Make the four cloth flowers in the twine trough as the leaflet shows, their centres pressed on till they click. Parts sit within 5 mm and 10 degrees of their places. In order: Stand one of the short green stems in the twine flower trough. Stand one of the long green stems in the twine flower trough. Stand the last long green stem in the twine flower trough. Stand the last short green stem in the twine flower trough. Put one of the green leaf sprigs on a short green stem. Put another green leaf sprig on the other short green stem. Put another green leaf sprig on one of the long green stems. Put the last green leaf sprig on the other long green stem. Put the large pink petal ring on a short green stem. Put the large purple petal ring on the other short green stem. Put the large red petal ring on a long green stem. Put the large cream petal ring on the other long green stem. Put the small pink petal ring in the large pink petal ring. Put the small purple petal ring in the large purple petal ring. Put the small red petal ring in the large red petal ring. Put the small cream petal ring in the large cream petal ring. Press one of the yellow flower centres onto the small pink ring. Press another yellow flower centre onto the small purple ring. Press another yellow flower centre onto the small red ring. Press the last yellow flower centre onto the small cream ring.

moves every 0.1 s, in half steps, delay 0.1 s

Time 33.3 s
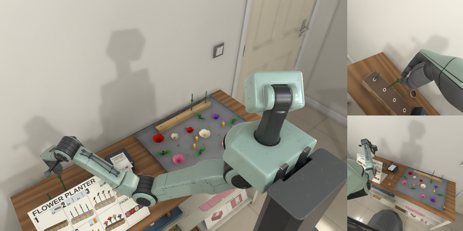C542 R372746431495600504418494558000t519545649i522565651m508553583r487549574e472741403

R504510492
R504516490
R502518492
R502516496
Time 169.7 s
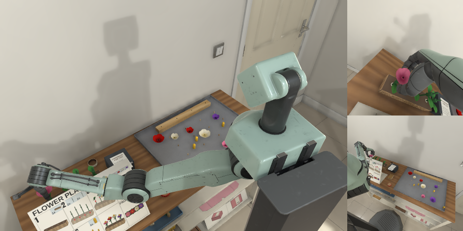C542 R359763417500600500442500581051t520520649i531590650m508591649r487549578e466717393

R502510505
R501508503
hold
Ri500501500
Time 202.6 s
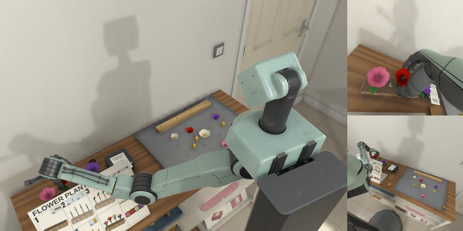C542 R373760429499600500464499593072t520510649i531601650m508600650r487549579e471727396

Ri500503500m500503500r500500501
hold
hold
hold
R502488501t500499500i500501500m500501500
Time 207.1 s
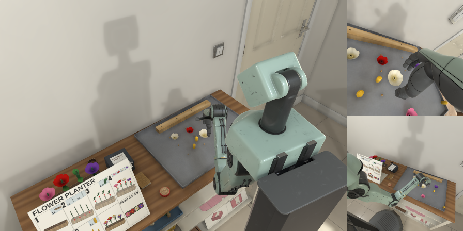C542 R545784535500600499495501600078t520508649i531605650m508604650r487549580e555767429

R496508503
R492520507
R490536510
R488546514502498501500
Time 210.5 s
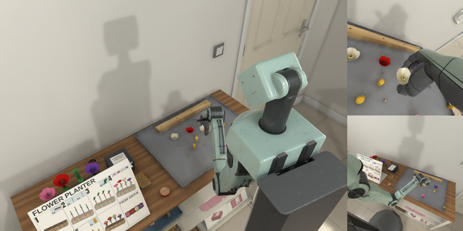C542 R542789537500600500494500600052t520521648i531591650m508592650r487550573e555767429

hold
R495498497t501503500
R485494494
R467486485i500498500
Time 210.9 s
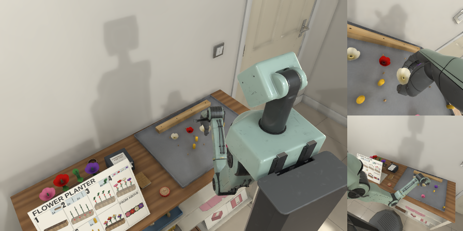C542 R542789537500600500494500600051t520521648i530591650m508591650r487550573e555767429

R447476476500498500500t500503500
R425468466500496500500t500502500
R408462456498494499500r500500501
R397458451498492499500t500501500
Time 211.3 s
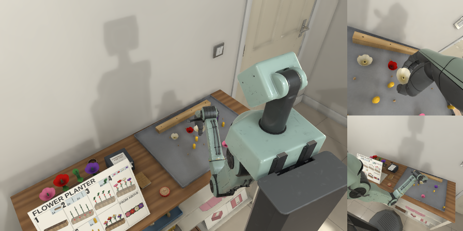C542 R531784532500600501493499600050t520521648i531590650m508591650r487550573e551767427

R394458449500490500500i500499500r500499502
R395458447500490500500r500499502
R394460444497490501500t499500500r500499502
R395460443497488501500r500500502
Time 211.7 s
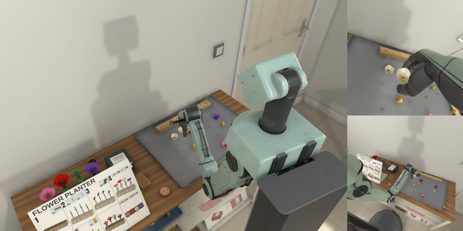C542 R508775521501600501487499599051t520521648i531590650m508590650r487549575e543767426

R395460443497488501500
R393462442499488502500m500501500r500500502
R394462440499486502500
R397462439497486501500
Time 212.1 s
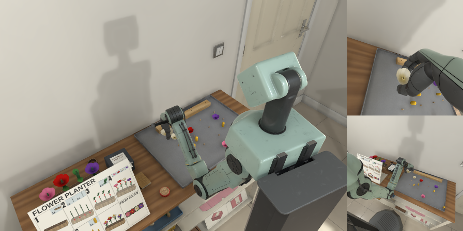C542 R485766508500600501478499598051t519520648i531590650m508590650r487549577e533765425

R398466437497486501500
R398468437500486500500t501502500m500499500
R397468435500486500500r500500499
R399468431499486502500
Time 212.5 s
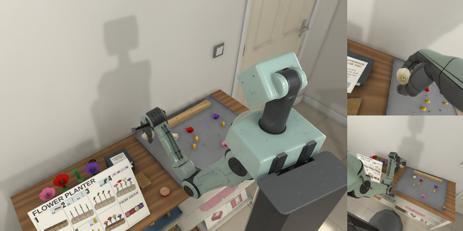C542 R459758492501600501467500594051t519520648i531590650m508591650r487549578e517760424

R400470429499486502500t500501500
R401472428499486502500
R402474426497486501500
R403476427499488502500
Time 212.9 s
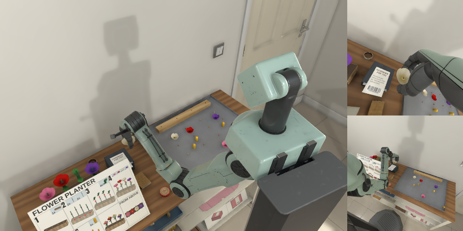C542 R437752476500600500458500591051t519520649i531590650m508591650r487549577e504754420

R402478424500488500500r500500501
R403480422500490500500
R403480422499490502500
R402480424499490502500
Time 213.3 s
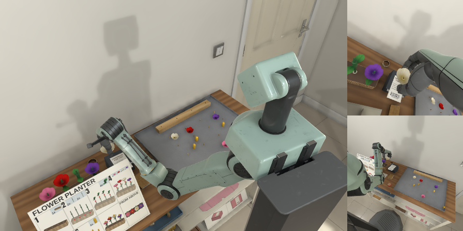C542 R415747459501600500450500587051t519520649i531590650m508591650r487549578e491747413

R402482428499492502500
R409484437501494503500
R420486450501494503500
R440490465
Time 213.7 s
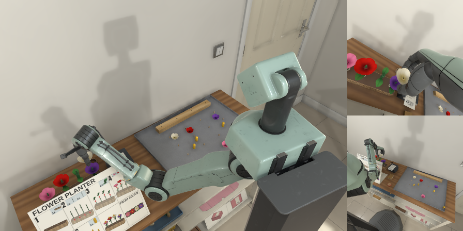C542 R397744446501600500446501584051t519520649i531590650m508591650r487549578e482739408

R460492481
R480496491
R494498499
hold
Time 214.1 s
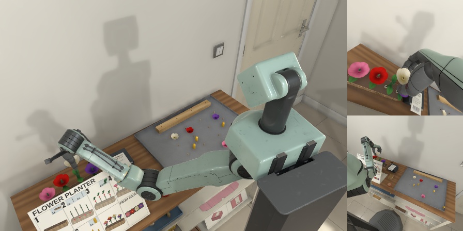C542 R387742440501600500445500583051t519520649i531590650m508591650r487549578e477733405

hold
hold
R500510500
R500520500500502500500
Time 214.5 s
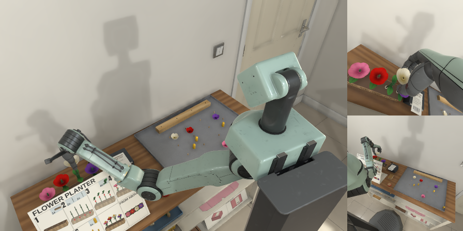C542 R387742440500600500445500583051t519520649i531590650m508591650r487549578e477734405

R500532500499504502500
R500538500499506502500
R501536498
R499528497
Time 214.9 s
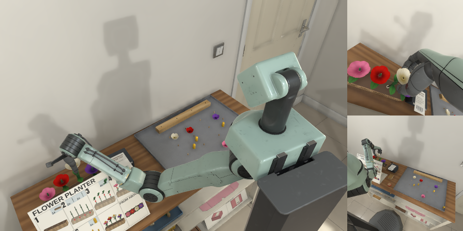C542 R387749440500600500447500585051t519520649i531590650m508591650r487549578e479737404

R500522500
R501516503
R502510505
R502508505
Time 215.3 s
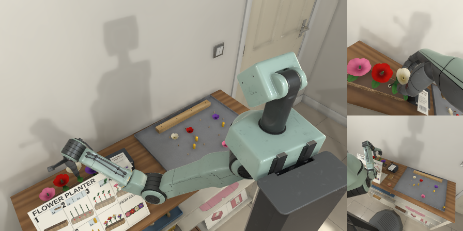C542 R387754440500600500447500585051t519520649i531590650m508591650r487549578e481739404

R500508504
R501508503
hold
hold
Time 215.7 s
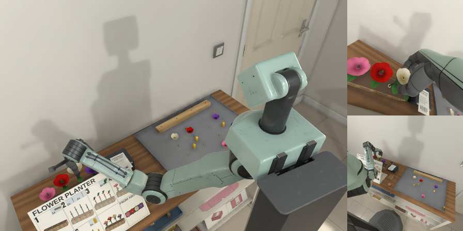C542 R387756441500600500447500585051t519520649i531590650m508591650r487549578e481739404

hold
R500506500
R498512499
R498516499
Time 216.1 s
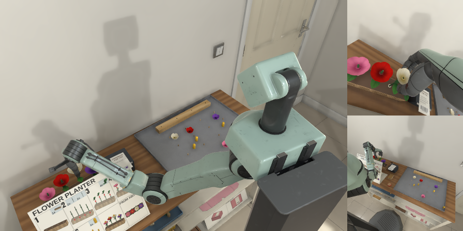C542 R387756441499600500447500585051t519520649i531590650m508591650r487549578e481739404

R499518497
R499518497
R500512500
R500506500
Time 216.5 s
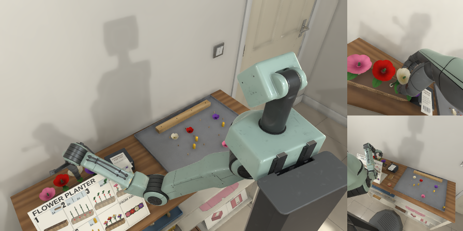C542 R386760441500600500447500585051t519520649i531590650m508591650r487549578e483741404

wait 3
Rt499500500
Rt501500500i500499500
Rt500499500i500501500m500501500
hold
Rt500499500i500502500m500502500
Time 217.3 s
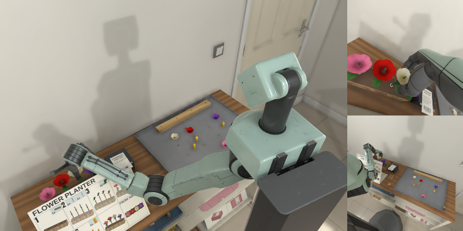C542 R386761441500600500447500585052t520519649i531591650m508591650r487549578e483741404

Rt500498500i500502500m500502500
Rt500495500i500505500m500505500
Rt500492500i500509500m500508500r500500501
Rt500490500i500511500m500510500
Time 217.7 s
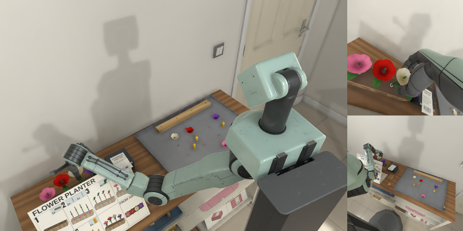C542 R386761441499600500447500585060t519516649i531595650m508595650r487549578e483741404

Rt500489500i500511500m500511500r500500501
Rt500493500
hold
hold
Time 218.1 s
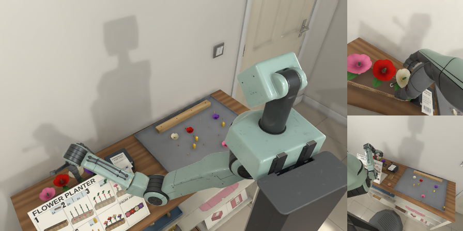C542 R386760441499600500447500585084t519505649i531607650m508607650r487549579e483741404

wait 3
R500488500t500505500i500497500m500496500
R504474502t500508500i500493500m500493500
R518464510t500511500i500490500m500490500
R539464524t500505500i500495500m500495500
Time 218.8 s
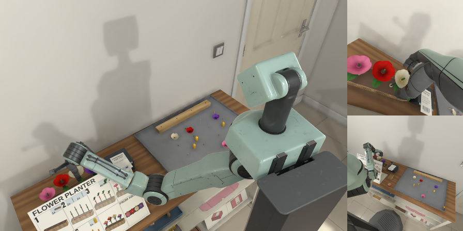C542 R387758441499600500447500585076t519509649i531604650m508604650r487549579e482740404

R572478544500502500500t500504500i500495500m500495500
R599494556498504499500t500503500i500496500m500496500
R614504562499504497500t500502500i500498500m500498500
R616506563499506497500t500499500i500499500m500499500
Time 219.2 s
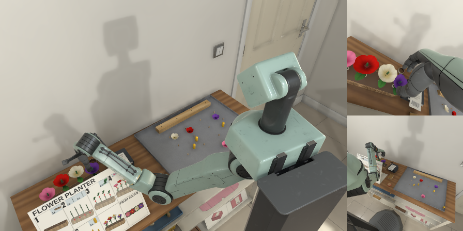C542 R404753451499600500449500586060t519516649i531596650m508596650r487549579e492749410

R617508561499506497500t500499500
R616510559499506497500t500503500i500498500m500498500r500500499
R618514555501508498500t500501500i500499500m500499500r500500501
R621514554501508498500t500502500i500499500m500499500r500500501
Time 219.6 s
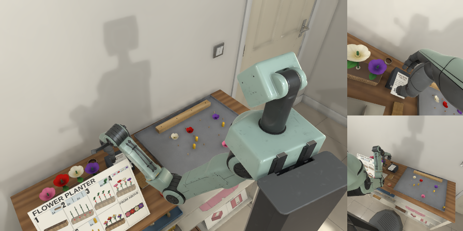C542 R426754462499600499452500588060t519516649i531595650m508595650r487549579e503756414

R620516552499508497500
R621518550499508497500
R623520546499508497500
R622520544499510497500
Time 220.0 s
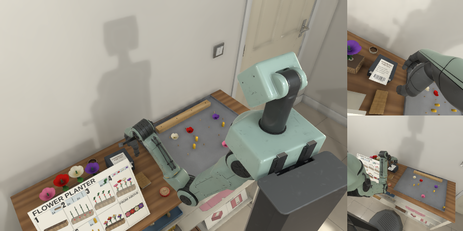C542 R453758474499600500457500590058t519518649i531594650m508594650r487549580e519763416

R621522541501510498500
R621522541501510498500
R622524539499510497500
R623524538499508497500
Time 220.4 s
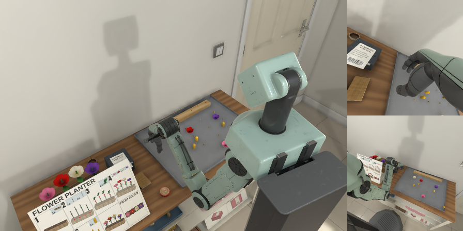C542 R483763484499600500465500594057t519518649i531594650m508594650r487549580e538770414

R623524538501508498500
R623524538501510498500
R622524535501510498500
R621522537501508498500
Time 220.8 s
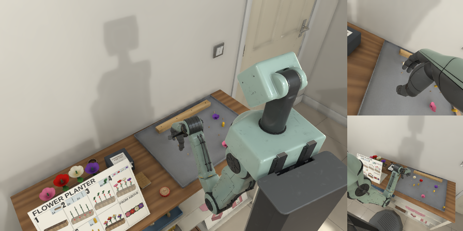C542 R510768492499600499471500596057t519518649i531594650m508594650r487549580e550772410

R619522537501508498500
R616520538501508498500
R619522537499508497500
R619524540502506496500
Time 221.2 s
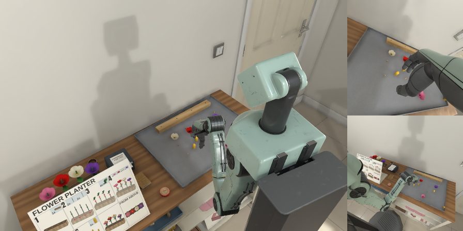C542 R536773500499600499476500597057t519518649i531594650m508594650r487549580e556773409

R618526542502506496500
R616526543501506498500
R602526539
R582526533501502498500
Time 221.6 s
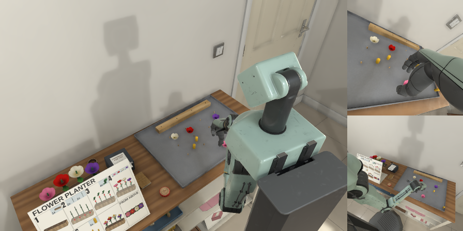C542 R559778508499600499479500598057t519518649i531594650m508594650r487549580e561772412

R558518523
R534510514501502498500
R514506508
R504502502
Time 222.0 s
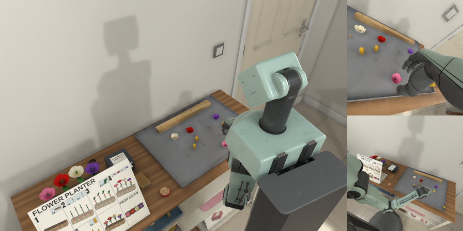C542 R573782514499600500480500598057t519518649i531594650m508594650r487549580e565771416

hold
hold
R496508503
R492520507
